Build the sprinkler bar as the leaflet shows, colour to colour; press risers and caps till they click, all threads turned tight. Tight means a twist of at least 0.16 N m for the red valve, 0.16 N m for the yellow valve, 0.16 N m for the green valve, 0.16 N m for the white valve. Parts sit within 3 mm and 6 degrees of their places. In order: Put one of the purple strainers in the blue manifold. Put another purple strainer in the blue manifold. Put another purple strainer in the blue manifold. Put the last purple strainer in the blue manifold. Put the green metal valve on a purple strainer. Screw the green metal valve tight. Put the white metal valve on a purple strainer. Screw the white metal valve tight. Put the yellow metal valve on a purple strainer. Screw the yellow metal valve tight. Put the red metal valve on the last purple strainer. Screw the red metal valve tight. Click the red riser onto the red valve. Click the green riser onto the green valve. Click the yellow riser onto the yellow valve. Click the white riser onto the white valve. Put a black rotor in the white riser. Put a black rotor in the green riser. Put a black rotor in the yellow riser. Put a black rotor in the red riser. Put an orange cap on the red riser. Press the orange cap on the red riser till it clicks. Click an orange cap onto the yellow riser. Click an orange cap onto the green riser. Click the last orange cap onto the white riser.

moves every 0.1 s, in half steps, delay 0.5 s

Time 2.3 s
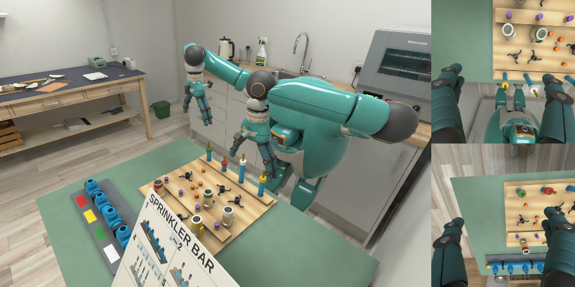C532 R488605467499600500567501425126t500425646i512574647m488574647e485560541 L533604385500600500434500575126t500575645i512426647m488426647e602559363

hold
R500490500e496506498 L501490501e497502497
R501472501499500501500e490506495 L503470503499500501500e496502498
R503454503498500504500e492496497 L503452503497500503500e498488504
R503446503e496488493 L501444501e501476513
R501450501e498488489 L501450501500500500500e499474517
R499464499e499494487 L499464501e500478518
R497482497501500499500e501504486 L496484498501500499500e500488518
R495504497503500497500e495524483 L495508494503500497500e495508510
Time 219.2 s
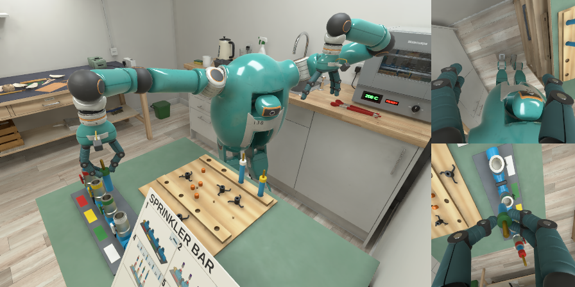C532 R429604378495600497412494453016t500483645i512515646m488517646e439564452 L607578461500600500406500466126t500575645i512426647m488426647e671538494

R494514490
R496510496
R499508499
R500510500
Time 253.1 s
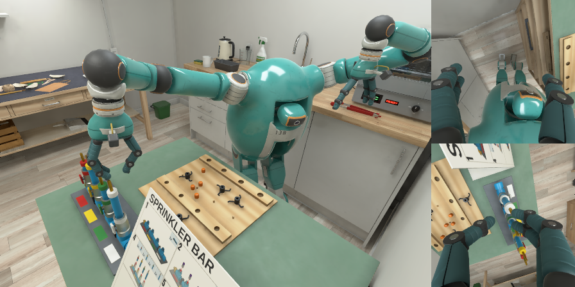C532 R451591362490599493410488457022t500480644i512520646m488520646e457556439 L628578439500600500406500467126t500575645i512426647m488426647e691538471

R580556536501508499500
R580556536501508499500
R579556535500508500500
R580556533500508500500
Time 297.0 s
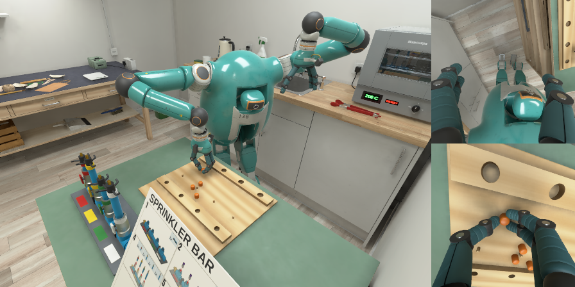C532 R495654443506600496586493449007t500487644i512512646m488511646e424574468 L592578478500600500406500466126t500575645i512426647m488426647e656538511

R471456488
R447440480
R429436474
R421436471
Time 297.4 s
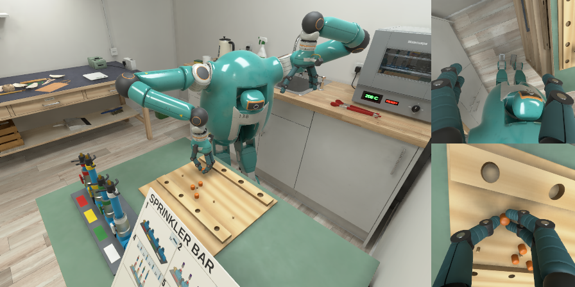C532 R495654443506600496586493449007t500487645i512512646m488511646e423574468 L592578478500600500406500466126t500575645i512426647m488426647e656538511

R417440469
R416440468
R414442469
R415444471500500500500
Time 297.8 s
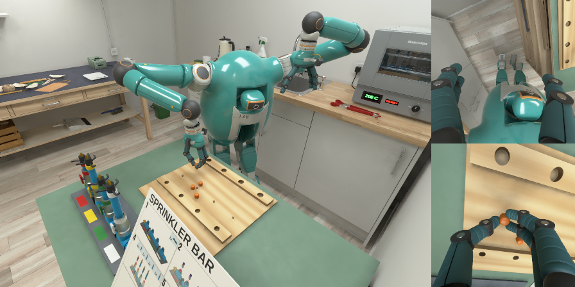C532 R486644439505600496586493449007t500487645i512512646m488511646e421565474 L592578478500600500406500466126t500575645i512426647m488426647e656538511

R414446469
R410448468500500500500
R411452469
R410454468
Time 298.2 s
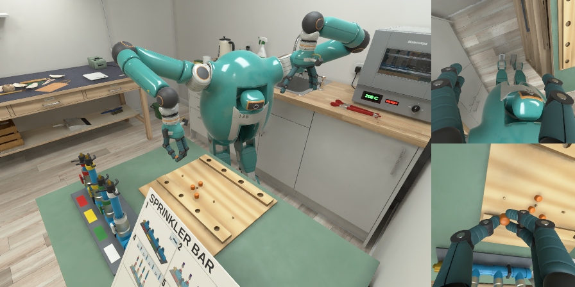C532 R465629431506600496586493449007t500487645i512512646m488511646e419547490 L592578478500600500406500466126t500575645i512426647m488426647e656538511

R410454468
R409456466
R409460466
R406466466
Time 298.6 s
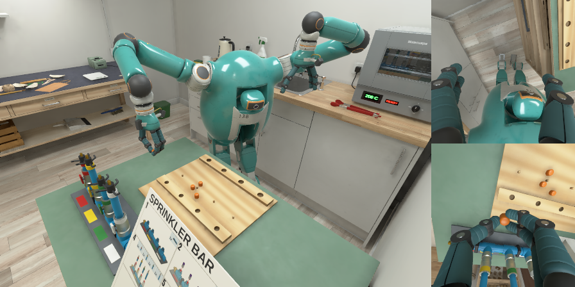C532 R446617424506600496585493449007t500487645i512512646m488511646e419543496 L592578478500600500406500466126t500575645i512426647m488426647e656538511

R404472464499500501500
R407480465
R414488469
R433498476
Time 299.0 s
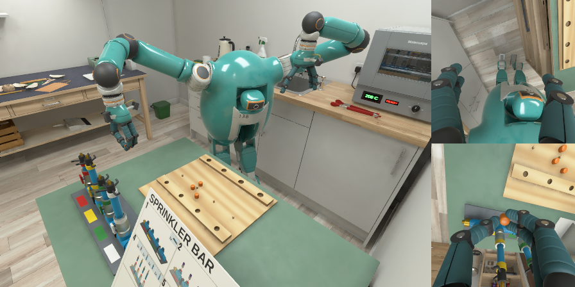C532 R428609418506600496585493449007t500487645i512512646m488511646e419544495 L592578478500600500406500466126t500575645i512426647m488426647e656538511

R453504483
R475504490
hold
R499500501
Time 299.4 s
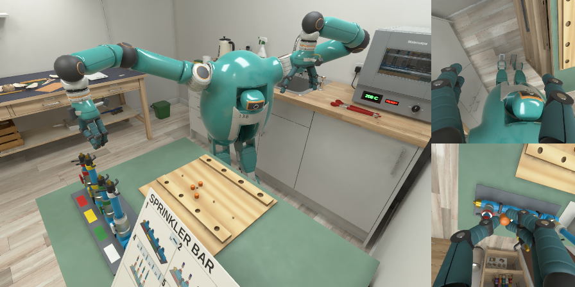C532 R408603410506600496586492449007t500487645i512512646m488511646e419551487 L592578478500600500406500466126t500575645i512426647m488426647e656538511

hold
R499500501
R490504506
R482508513497500500500
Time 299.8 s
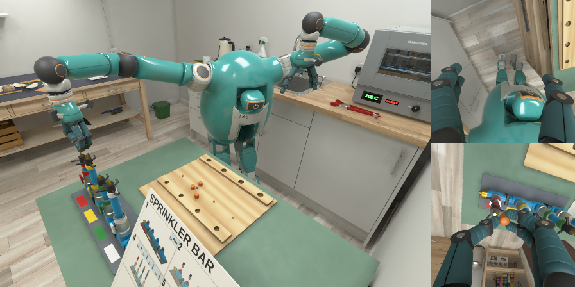C532 R399604407506600496586493449007t500487645i512512646m488511646e420557479 L592578478500600500406500466126t500575645i512426647m488426647e656538511

R484510512
R490512506
R496512501
R499510501
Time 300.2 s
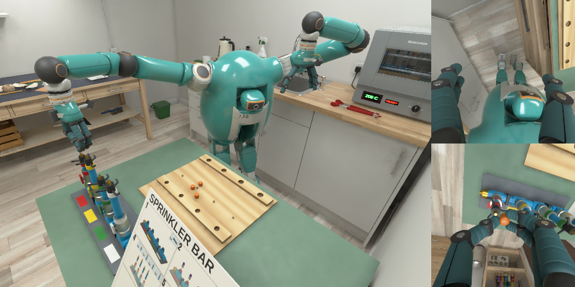C532 R398604407505600496586493449007t500487645i512512646m488511646e420557480 L592578478500600500406500466126t500575645i512426647m488426647e656538511

R499508499
R499508499
R500508497
R501508499
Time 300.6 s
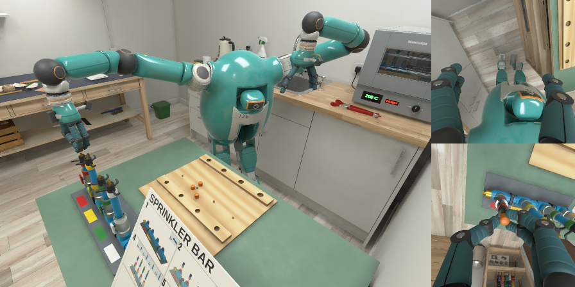C532 R395607409506600495586492449007t500487645i512512646m488511646e419556482 L592578478500600500406500466126t500575645i512426647m488426647e656538511

R501506501
hold
hold
hold
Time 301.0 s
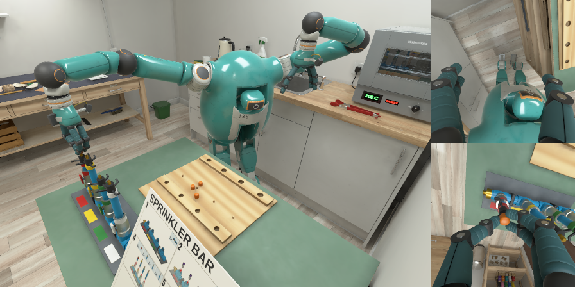C532 R395608409506600495586492449007t500487645i512512646m488511646e419556482 L592578478500600500406500466126t500575645i512426647m488426647e656538511

R500502500t500503499i500497499m500498499
Rt500499500i500499500m500499500
R500502500t500498500i500502500m500502500
Rt500497500i500503500m500503500
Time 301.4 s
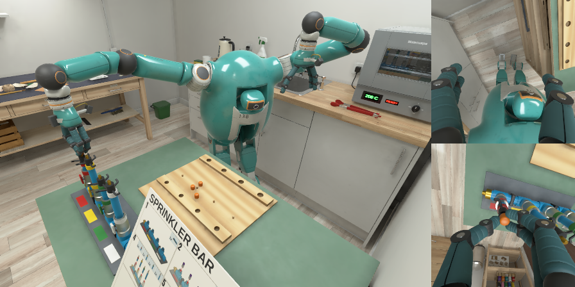C532 R396609409506600495586492449007t500487645i512512646m488511646e419556482 L592578478500600500406500466126t500575645i512426647m488426647e656538511

Ri500503500m500503500
R500498500
R500482500m500502500
R501468499503500500500t500499500i500501500m500502500
R519474488i500501500
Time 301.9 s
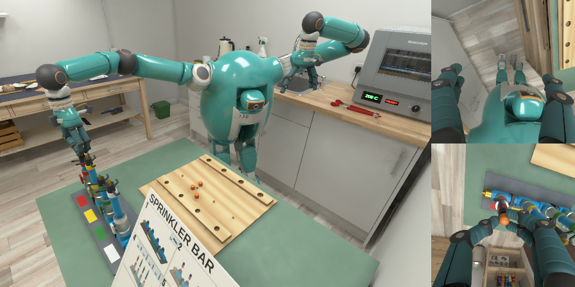C532 R396610409506600495586492449010t500485645i512513646m488512646e419556482 L592578478500600500406500466126t500575645i512426647m488426647e656538511

R534490481t500498500i500502500m500502500
R525500486
R509506495m500501501
R500514500
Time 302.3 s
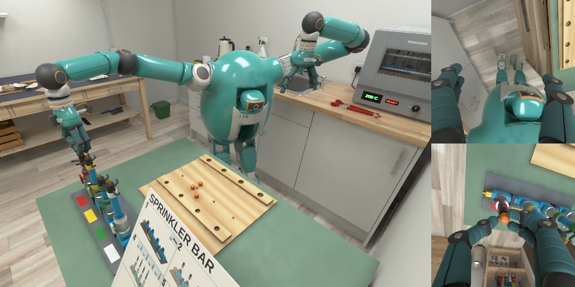C532 R395607409506600495586493449014t500484645i512515646m488515646e419556481 L592578478500600500406500466126t500575645i512426647m488426647e656538511

R499522501
R500524500
R501532499t500498502
R502540496t500496503
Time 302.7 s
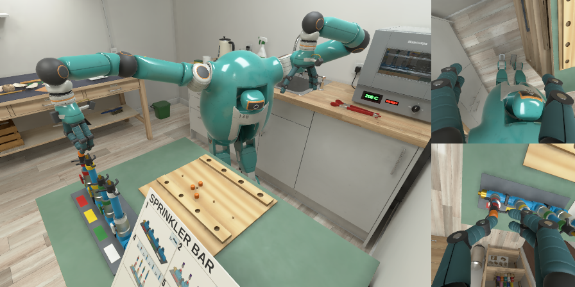C532 R400605406505600496586493449018t500482645i512517646m488517646e420558479 L592578478500600500406500466126t500575645i512426647m488426647e656538511

R503546495503500497500
R506548495t500492505
R509546492t500490507
Rt500487508
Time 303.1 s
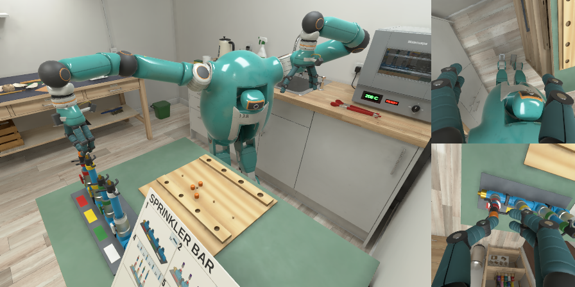C532 R400607407505600495585494448015t500485643i512517646m488517647e419557480 L593578478500600500406500466126t500575645i512426647m488426647e656538511

Rt500485508
R509544492t500484508
R509530492t500483508
R508514491t500482508
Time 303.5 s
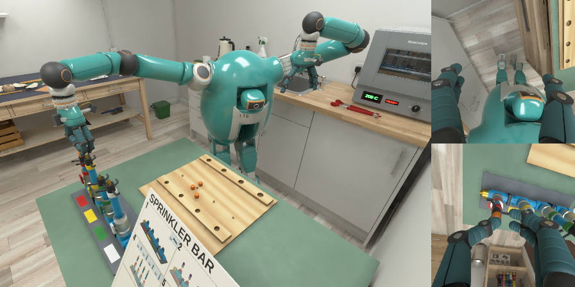C532 R399608407503600495585495447011t500489641i512517646m488517647e419557481 L593578478500600500406500466126t500575645i512426647m488426647e656538511

R505500493t500483507
R499490499t500485505
R478492511
R465500520t500500499
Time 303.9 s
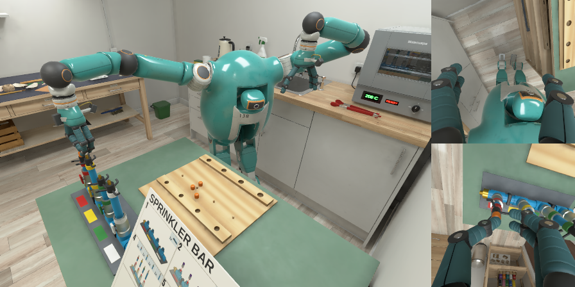C532 R399607407503600495585495448013t500487643i512517646m488517647e419557480 L593578478500600500406500466126t500575645i512426647m488426647e656538511

R475518517t500510496
R494534505t500517496i500497501m500495500
R501530499t500514497i500496501m500494500
R499516499i500496500
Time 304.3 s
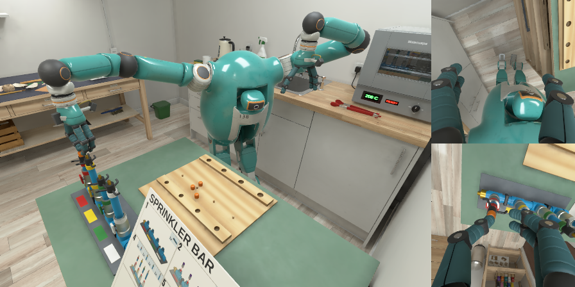C532 R400605406505600497585494448029t500471650i512517646m488517647e420557479 L592578477500600500406500466126t500575645i512426647m488426647e656538511

R500506500t500503499i500499499m500498499
Rt500504498i500497498m500496498
Rt500505497i500497498
Rt500504498i500498499
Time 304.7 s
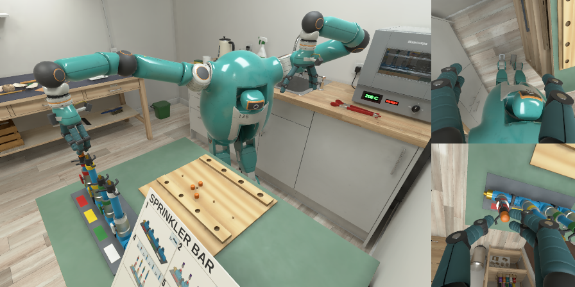C532 R395609409505600496585493448021t500479647i512517646m488516647e419557481 L592577478500600500406500466126t500575645i512426647m488426647e656538511

R500496500t500504499i500497500m500495499
R500492500t500505498i500496499m500494498
Rt500507498i500495499m500493498
Rt500508497i500495498m500493497
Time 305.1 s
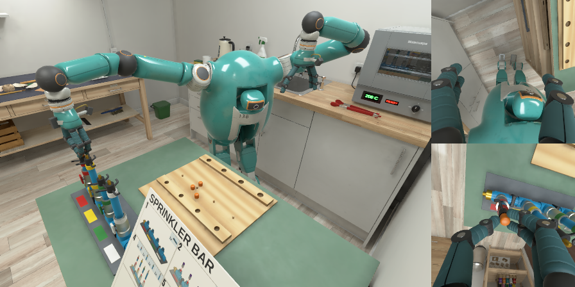C532 R395611409506600496585493448008t500488645i512513646m488513647e419557481 L592578478500600500406500466126t500575645i512426647m488426647e656538511

Rt500509496i500494498m500492497
Rt500509496
Ri500493497m500491496
Rt500510496
Rt500507497i500495498m500493497
Rt500503499i500498499m500498499
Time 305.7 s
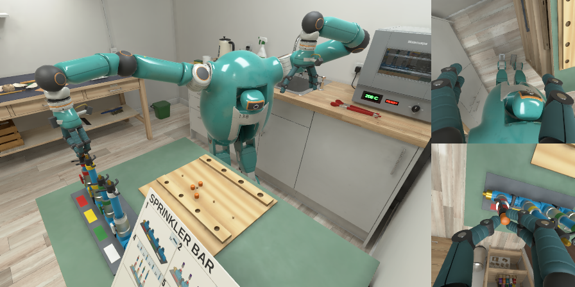C532 R395610409506600496585493448007t500488645i512512646m488512647e419557481 L592578478500600500406500466126t500575645i512426647m488426647e656538511

R501500501t500499500i500501500m500501500
Rt500498500i500502500m500502500
Rt500497500i500504500m500503500
Rt500496500i500505500m500504500
R500502500t500494500i500506500m500507500
Ri500504501m500505500
Rm500503500
R500496500
R501474501t500499500
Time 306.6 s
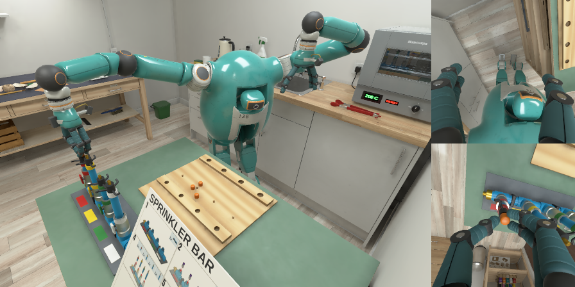C532 R395610409505600496585493448014t500484645i512516646m488516647e419557481 L592578478500600500406500466126t500575645i512426647m488426647e656538511

R510452502
R542456503
R578476506
R596500509
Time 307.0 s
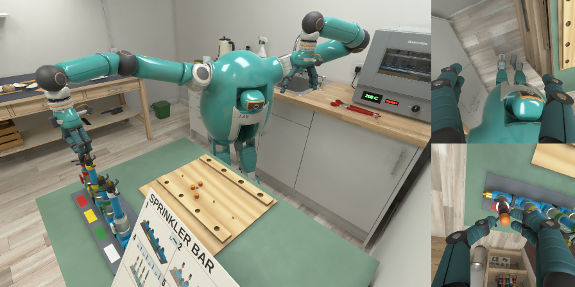C532 R395610409505600496585493448023t500480645i512520647m488520647e419557481 L592578478500600500406500466126t500575645i512426647m488426647e656538511

R599520509m500499500
R600534508501502499500e497488521
R597540507e496498511
R594542507
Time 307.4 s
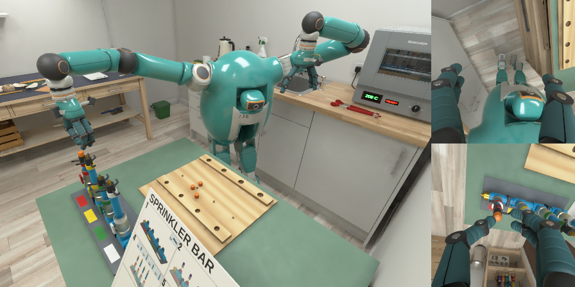C532 R404601410505600496585494448024t500479645i512520647m488520647e419553484 L592578478500600500406500466126t500575645i512426647m488426647e656538511

R594544507
R594546507499502499500
R593546509
R592548507
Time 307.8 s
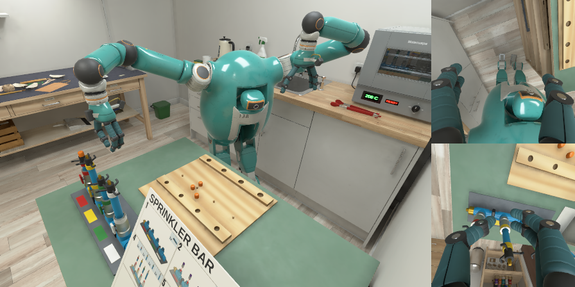C532 R424606412505600496585494448023t500479645i512520647m488520647e419549489 L592578478500600500406500466126t500575645i512426647m488426647e656538511

R592552507501502499500
R589552507
R589554507
R589554507500500500500
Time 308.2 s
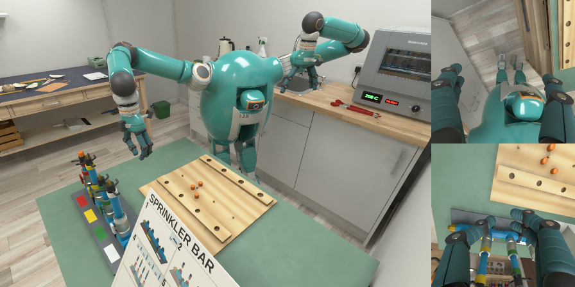C532 R447618414505600496584493447023t500479645i512520647m488519647e419551487 L592578478500600500406500466126t500575645i512426647m488426647e656538511

R586554507
R580552506500502500500e524548449
R572550506e524544455
R552542505e521536466
